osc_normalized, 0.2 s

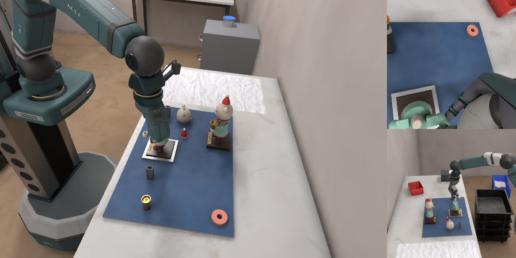R 548 -173 119, -39 43 -81, 55 -59 -58, 2, tips 15 34 124, 16 57 125, 7 44 63. Camera 733 -616 554, -12 74 -66, 97 23 7

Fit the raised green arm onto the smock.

[0.004, 0.013, 0.001, 0.001, -0.002, -0.008, 1.00, 0.000, 0.000, 0.000, 0.000, 0.000, 0.000, 0.000, 0.000, 0.000]
